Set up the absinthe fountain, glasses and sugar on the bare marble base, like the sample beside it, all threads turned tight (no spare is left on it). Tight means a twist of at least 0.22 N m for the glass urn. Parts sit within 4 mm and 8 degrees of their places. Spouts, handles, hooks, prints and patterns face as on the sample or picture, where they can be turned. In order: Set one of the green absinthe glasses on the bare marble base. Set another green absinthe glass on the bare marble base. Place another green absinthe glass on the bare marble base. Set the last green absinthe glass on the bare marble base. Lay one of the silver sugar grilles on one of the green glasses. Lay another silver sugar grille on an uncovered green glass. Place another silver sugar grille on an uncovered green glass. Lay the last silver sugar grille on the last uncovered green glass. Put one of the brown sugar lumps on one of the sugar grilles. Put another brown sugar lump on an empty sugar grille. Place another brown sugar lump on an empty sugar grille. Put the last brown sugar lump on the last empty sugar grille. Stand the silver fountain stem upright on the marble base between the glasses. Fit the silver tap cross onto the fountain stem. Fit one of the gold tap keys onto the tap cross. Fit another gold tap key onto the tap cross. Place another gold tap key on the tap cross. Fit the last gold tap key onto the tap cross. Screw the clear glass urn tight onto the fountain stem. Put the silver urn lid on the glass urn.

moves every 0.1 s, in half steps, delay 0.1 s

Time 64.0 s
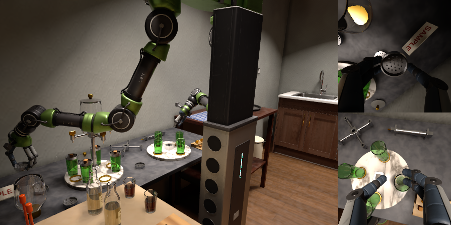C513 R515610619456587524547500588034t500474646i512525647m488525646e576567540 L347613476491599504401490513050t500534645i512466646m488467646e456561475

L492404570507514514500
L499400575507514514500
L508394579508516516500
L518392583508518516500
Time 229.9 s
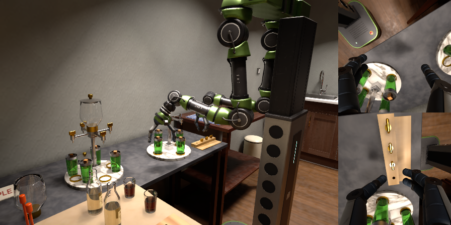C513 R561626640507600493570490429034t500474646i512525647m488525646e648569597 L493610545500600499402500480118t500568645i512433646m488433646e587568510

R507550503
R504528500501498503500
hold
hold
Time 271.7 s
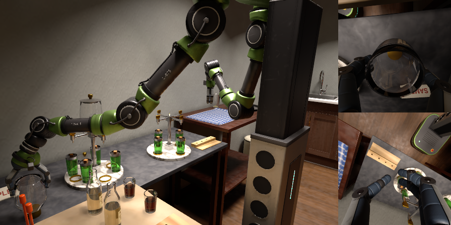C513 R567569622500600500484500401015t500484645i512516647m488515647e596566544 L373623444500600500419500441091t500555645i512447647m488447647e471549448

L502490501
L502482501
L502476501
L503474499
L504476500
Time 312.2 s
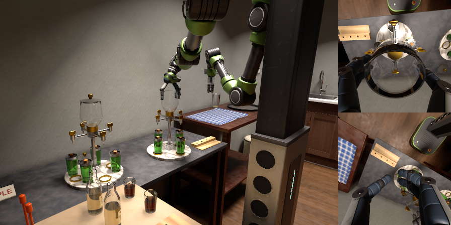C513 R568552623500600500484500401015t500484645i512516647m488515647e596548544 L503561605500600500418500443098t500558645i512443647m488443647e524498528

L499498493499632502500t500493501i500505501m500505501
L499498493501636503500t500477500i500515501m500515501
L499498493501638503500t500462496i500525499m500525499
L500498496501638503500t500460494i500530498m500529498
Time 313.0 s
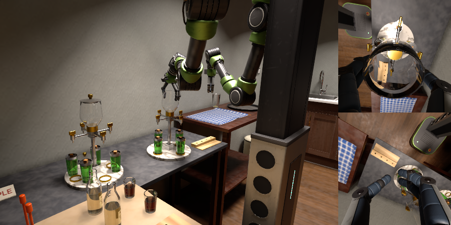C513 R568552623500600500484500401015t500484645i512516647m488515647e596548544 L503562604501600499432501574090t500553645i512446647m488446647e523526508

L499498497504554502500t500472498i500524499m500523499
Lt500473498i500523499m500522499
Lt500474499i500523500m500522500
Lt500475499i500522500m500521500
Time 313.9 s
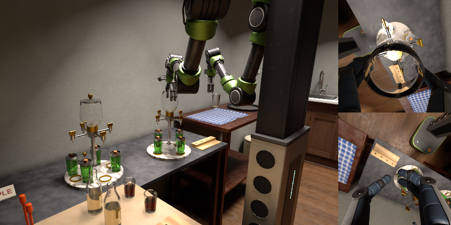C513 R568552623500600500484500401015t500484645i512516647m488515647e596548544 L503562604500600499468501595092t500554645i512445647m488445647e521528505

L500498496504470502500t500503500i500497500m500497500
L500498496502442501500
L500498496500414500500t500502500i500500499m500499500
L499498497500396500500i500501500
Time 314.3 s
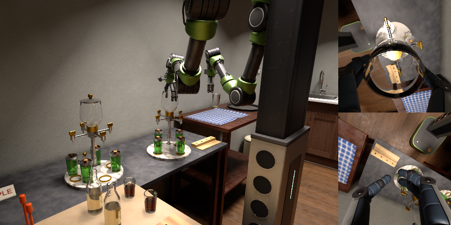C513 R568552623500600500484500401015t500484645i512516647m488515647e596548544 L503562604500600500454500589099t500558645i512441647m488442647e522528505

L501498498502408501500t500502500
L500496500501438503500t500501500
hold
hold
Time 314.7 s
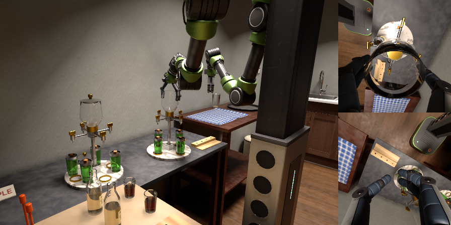C513 R568552623500600500484500401015t500484645i512516647m488515647e596548544 L503562604500600500419500559100t500559645i512442647m488442647e524524510

hold
Lt500499500
Lt500495500i500504500m500504500
Lt500494500i500505500
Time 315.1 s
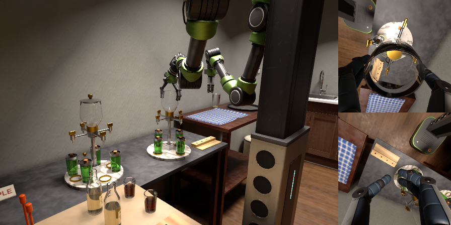C513 R568552623500600500484500401015t500484645i512516647m488515647e596548544 L503561605499600500415499552100t500559645i512442647m488442647e525523510

Lt500494500m500505500
Lt500499501i500499500m500505500
Lt500492501i500506501
Lt500477500i500517501m500515501
Lt500463496i500528499m500526500
Lt500460494i500531498m500530498
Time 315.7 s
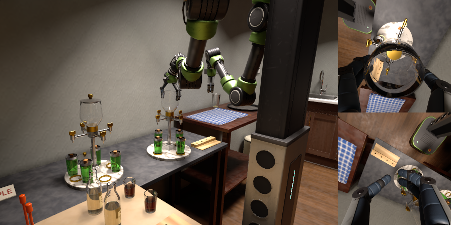C513 R568552623500600500484500401015t500484645i512516647m488515647e596548544 L503561605499600500415499552092t500555645i512445647m488446647e525523511

Lt500461494i500532498m500531498
L502498496500510500500m500532498
L502498496502522501500i500533497
L500500496502530501500
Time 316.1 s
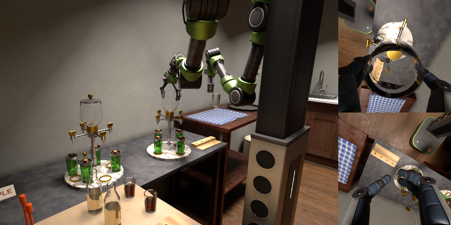C513 R568552623500600500484500401015t500484645i512516647m488515647e596548544 L503561605499600500416500554089t500552645i512445647m488446647e525523511

L500498496500532500500
L500498496500524500500
hold
hold
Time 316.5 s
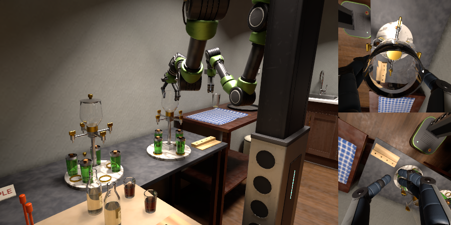C513 R568552623500600500484500401015t500484645i512516647m488515647e596548544 L503561604499600500425500566089t500552645i512445647m488446647e524525509

hold
hold
L502498496500510500500
L502498496500522500500
L500498496500530500500
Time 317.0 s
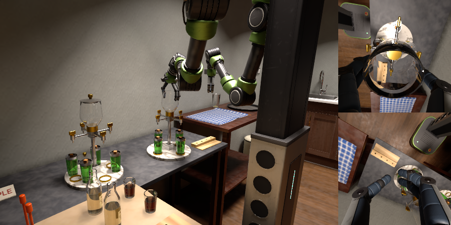C513 R568552623500600500484500401015t500484645i512516647m488515647e596548544 L503561605499600500427500568089t500552645i512446647m488446647e524525508

L500498496500532500500
L500498496502524501500
hold
hold
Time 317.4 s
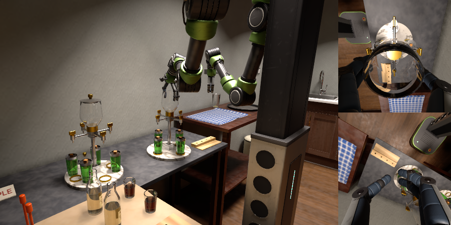C513 R568552623500600500484500401015t500484645i512516647m488515647e596548544 L503562604499600500438500579089t500552645i512445647m488446647e523527507

hold
hold
L501498498500510500500
L501498498500522500500
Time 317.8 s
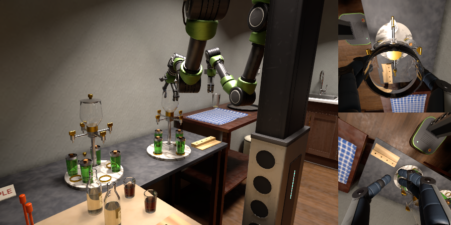C513 R568552623500600500484500401015t500484645i512516647m488515647e596548544 L503561604499600500440499580090t500552645i512445647m488446647e523527506

L502500496500530500500
L500498496500532500500
L500498496500524500500
hold
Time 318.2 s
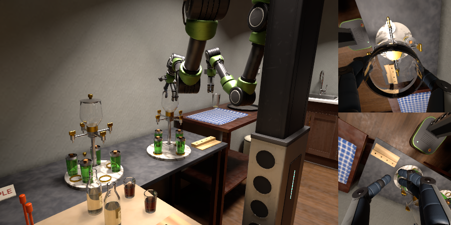C513 R568552623500600500484500401015t500484645i512516647m488515647e596548544 L503561605499600500453499588090t500553645i512445647m488446647e522528506

hold
hold
hold
L502498496500496500500t500470497i500525499m500524499
L502498496501492498500t500490501i500508501m500508501
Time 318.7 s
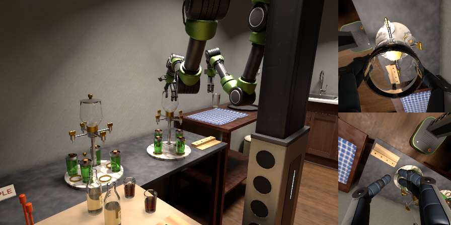C513 R568552623500600500484500401015t500484645i512516647m488515647e596548544 L503561605499600500457499590090t500553645i512445647m488446647e522528505

L502498496501488498500t500501500i500499500m500499500
L502498496501480498500t500502500i500498500m500498500
L502500494499444497500t500503500i500497500m500497500
L502500494499404497500t500503500i500497500m500497500
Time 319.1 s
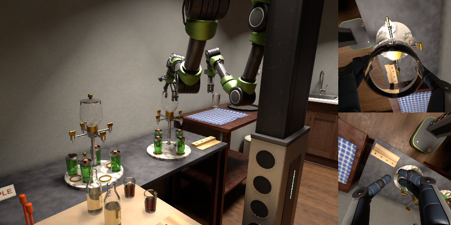C513 R568552623500600500484500401015t500484645i512516647m488515647e596548544 L503561604500600500451500587095t500555645i512443647m488444647e522528506

L502500496500370500500m500498500
L501496498501356503500i500501500m500501500
L498496499501350503500m500501500
L498496499501350503500
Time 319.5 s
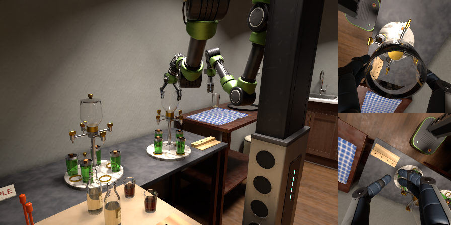C513 R568552623500600500484500401015t500484645i512516647m488515647e596548544 L503562604501600500407501536100t500559645i512442647m488442647e525522511

L499496497499350502500
L497496497499358502500t500501500
L498494495499394502500
L497494492498438504500
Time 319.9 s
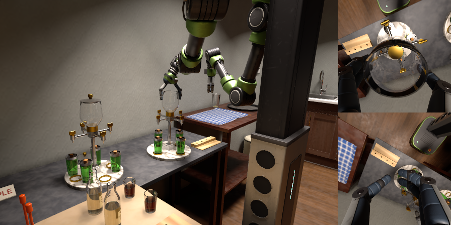C513 R568552623500600500484500401015t500484645i512516647m488515647e596548544 L503562605501600501410501457100t500560645i512442647m488442647e525506524

L499496493499474502500
hold
hold
hold
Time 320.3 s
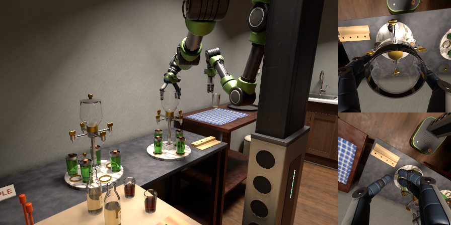C513 R568552623500600500484500401015t500484645i512516647m488515647e596548544 L503562605500600500419500442101t500560645i512442647m488442647e524497528

hold
L502498496500542500500t500492501i500505500m500505500
L502498496500584500500
L501498492500618500500t500498501i500505500m500505500
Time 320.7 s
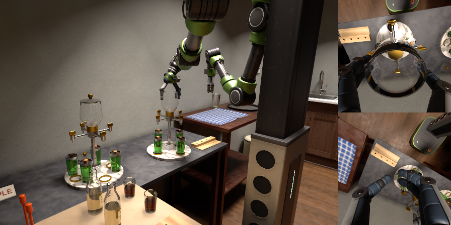C513 R568552623500600500484500401015t500484645i512516647m488515647e596548544 L503562605500600500414500450096t500557645i512445647m488444647e524498528

L499498491500630500500t500493501i500505501m500505501
L499498491501634503500t500478500i500516501m500515501
L499498493501636503500t500463496i500525499m500524499
L498498495501636503500t500460494i500529498m500529498
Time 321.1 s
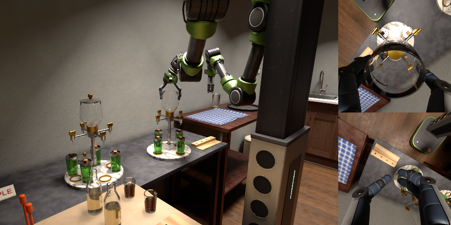C513 R568552623500600500484500401015t500484645i512516647m488515647e596548544 L503562605501600500402501517091t500555645i512446647m488447647e525516517

L498498495501636503500t500461494i500531497m500530497
L497498497502634501500t500464496i500530498m500529498
L499498497502628501500t500468497i500528499m500526499
L497498497502592501500t500471498i500525499m500524499
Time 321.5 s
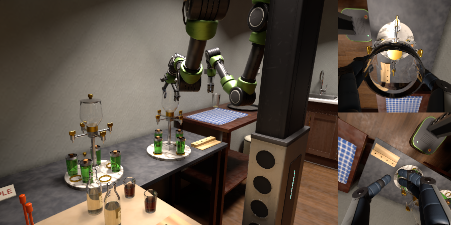C513 R568552623500600500484500401015t500484645i512516647m488515647e596548544 L503562604500600499440501580090t500553645i512446647m488446647e523526508

L499498497502554501500t500473498i500524499m500523499
Lt500474498i500523499m500522499
Lt500475499m500522500
Li500522500m500521500
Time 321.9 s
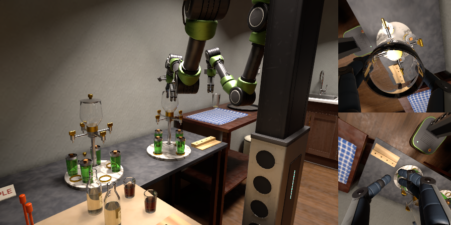C513 R568552623500600500484500401015t500484645i512516647m488515647e596548544 L503562604500600499468501595090t500553645i512446647m488446647e521528505

Lt500476499i500521500m500520500
L500496496502498501500t500488501i500511501m500510501
L500496496502494501500t500499500i500501500m500501500
L500498496504490502500t500501500i500498500m500499500
L500498496504488502500t500502500i500497500m500497500
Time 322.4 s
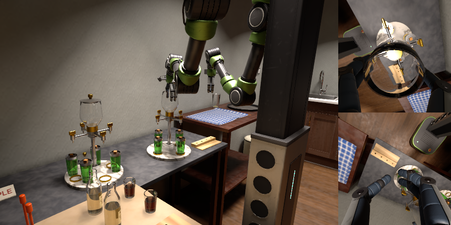C513 R568552623500600500484500401015t500484645i512516647m488515647e596548544 L503562604500600499467501594093t500555645i512445646m488445647e521528505

L500498496504470502500t500503500i500496500m500496500
L500498496502440501500
L500498496502412501500t500502500i500499500m500499500
L499498497502396501500i500501500
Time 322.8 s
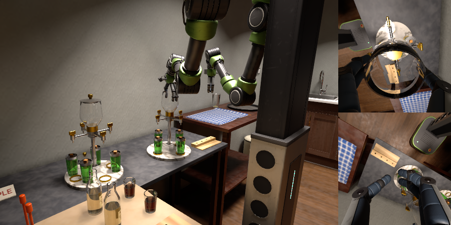C513 R568552623500600500484500401015t500484645i512516647m488515647e596548544 L503562604500600500448500586100t500559645i512441647m488442647e522528505

L501498498502408501500t500502500
L501496498502440501500t500501500
Lt500500501
L500498496500490500500
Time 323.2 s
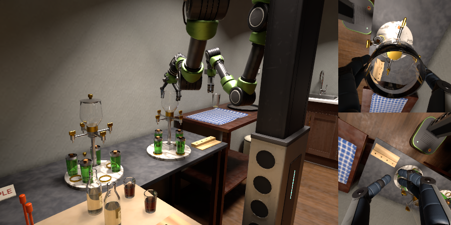C513 R568552623500600500484500401015t500484645i512516647m488515647e596548544 L503562604499600501416499554101t500560645i512442646m488442647e524524509

Lt500499500
Lt500499500
Lt500497500i500505500m500504500
L501498498t500495500m500505500
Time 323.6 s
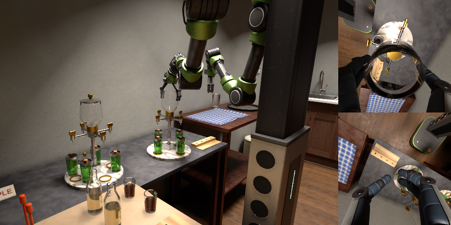C513 R568552623500600500484500401015t500484645i512516647m488515647e596548544 L503562604499600501415499552100t500559645i512442646m488442647e525524510

Lt500495500i500505500m500505500
Lt500501500i500501500m500505500
Lt500493501i500506501m500505501
Lt500478500i500517501m500516501
Lt500463496i500527499m500526499
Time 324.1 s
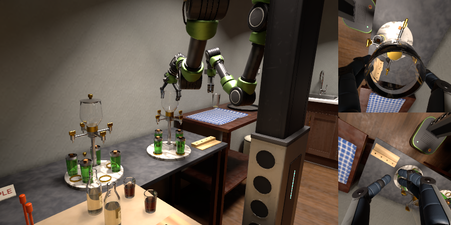C513 R568552623500600500484500401015t500484645i512516647m488515647e596548544 L503562604499600501415499552094t500557645i512445646m488446646e525524510

Lt500460495i500530498m500530498
Lt500461494i500532497m500532497
L502498496500510500500
L502498496499520502500
L500498496499530502500
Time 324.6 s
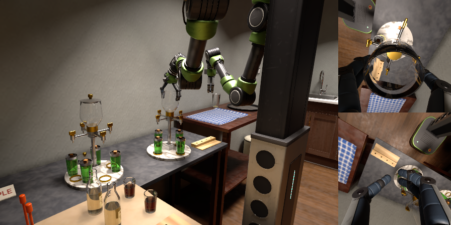C513 R568552623500600500484500401015t500484645i512516647m488515647e596548544 L503562604500600500416499554090t500554645i512446647m488446647e525524510

L500498496501532503500
L500498496502524501500
hold
hold
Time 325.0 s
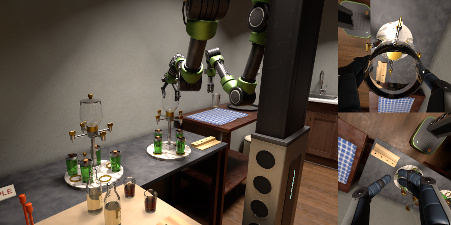C513 R568552623500600500484500401015t500484645i512516647m488515647e596548544 L503562604499600500425499566090t500554645i512446647m488446647e524525508

hold
hold
L501498498500512500500
L500498496500522500500
L500498496500530500500
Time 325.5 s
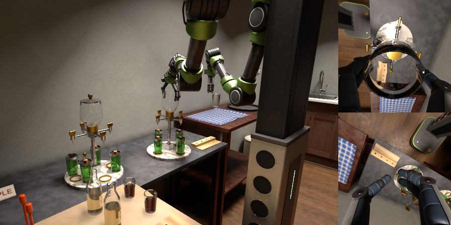C513 R568552623500600500484500401015t500484645i512516647m488515647e596548544 L503562604499600500426499568090t500554645i512446647m488446647e524526508

L500498496502532501500
L499498497502524501500
hold
hold
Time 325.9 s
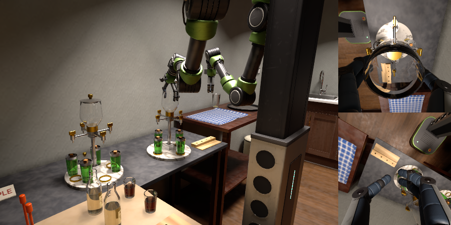C513 R568552623500600500484500401015t500484645i512516647m488515647e596548544 L503562604499600500438499579090t500554645i512446647m488446647e523527506

hold
L502498496
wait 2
L502498496502512501500
L502498496502522501500
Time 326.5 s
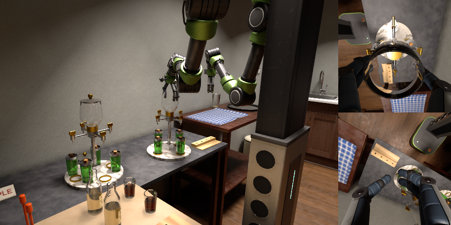C513 R568552623500600500484500401015t500484645i512516647m488515647e596548544 L503562604500600500440499580090t500554645i512446647m488446647e523527506

L500498496500530500500
L500498496499532502500
L499498497502524501500
L499498497502514501500
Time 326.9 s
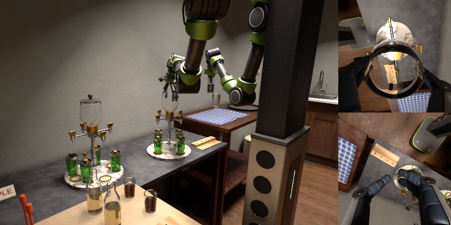C513 R568552623500600500484500401015t500484645i512516647m488515647e596548544 L503562604500600500449500586090t500554645i512446647m488446647e522528505

hold
hold
hold
L502498496502496501500t500471498i500524499m500524499
L502498496500492500500t500490501i500508501m500508501
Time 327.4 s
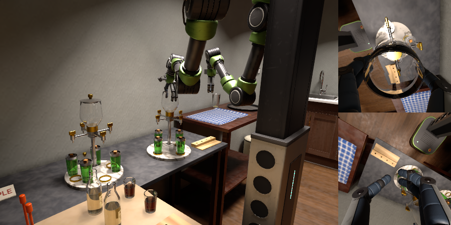C513 R568552623500600500484500401015t500484645i512516647m488515647e596548544 L503562604499600500457499590090t500554645i512446647m488446647e522528505

L502498496500488500500t500501500i500499500m500499500
L501498498500480500500t500502500i500498500m500498500
L501498498500444500500t500503500i500497500m500497500
L502498496500404500500t500503500i500497500m500497500
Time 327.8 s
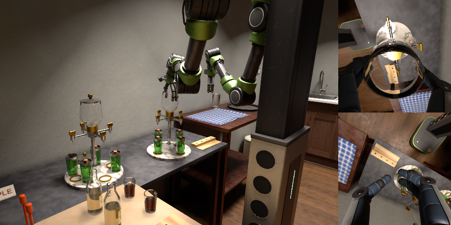C513 R568552623500600500484500401015t500484645i512516647m488515647e596548544 L503562604500600500452500587095t500556645i512444647m488444647e522528505

L502498496500370500500
L501498498500356500500t500502500i500499500m500499500
L500498500501350503500t500501500i500501500m500501500
L500496500501350503500i500501500m500501500
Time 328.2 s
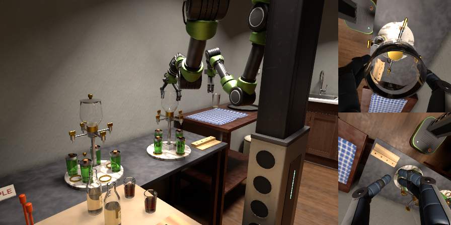C513 R568552623500600500484500401015t500484645i512516647m488515647e596548544 L503562604501600499411501545101t500559645i512442647m488442647e525522512

L499494497501354503500
L497494497499362502500
L496494494499394502500
L497494492499436502500
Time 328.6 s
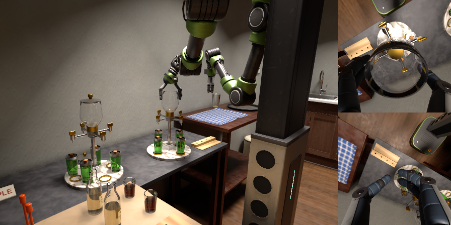C513 R568552623500600500484500401015t500484645i512516647m488515647e596548544 L503562605501600500406501467101t500560645i512442647m488442647e525506524

hold
hold
L500498494500498500500
Lt500499500
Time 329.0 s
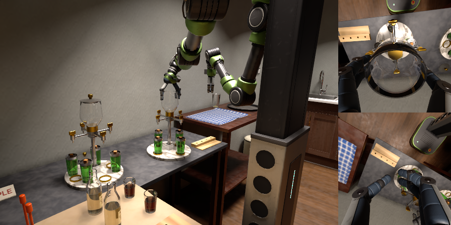C513 R568552623500600500484500401015t500484645i512516647m488515647e596548544 L503562605500600500419500442101t500560645i512442647m488442647e524497528

hold
L502498496t500499501
hold
hold
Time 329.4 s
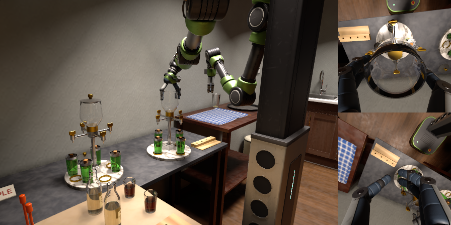C513 R568552623500600500484500401015t500484645i512516647m488515647e596548544 L503562605500600500419500442100t500560645i512442647m488442647e524497529

L500498496500540500500i500505500m500505500
L500498496500578500500
L500500494500612500500t500499500i500505500m500505500
L500498494500626500500t500497500i500502500m500502500
